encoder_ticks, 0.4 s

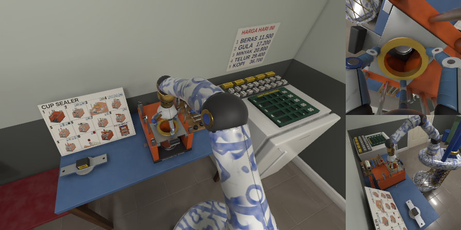R joints -33 42 12 76 -9 63 5, 483 356 939, 0 0 -100, 76 65 0, 104, tips 0 -62 147, 52 30 147, -51 29 147. Torso joints 515. Base. Camera 17 176 1540, 66 21 -72, 31 -95 0
1675,2520,2184,2914,1948,2768,2108,104,0,-62,147,52,30,147,-51,29,147,515,0,0,2048

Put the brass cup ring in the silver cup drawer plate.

1676,2526,2184,2914,1949,2765,2107,89,0,-45,147,30,18,146,-31,17,145,515,0,0,2048
